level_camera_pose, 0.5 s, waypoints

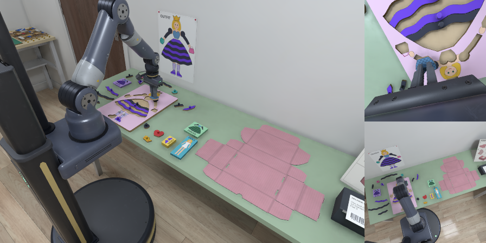R -150 694 1137, 0 100 0, -77 1 64, 10. Base. Camera 763, 1 61 79, 100 -2 0
R462673534500600500423501564010 B500500500

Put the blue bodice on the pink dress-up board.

R452678548500600500421500561000
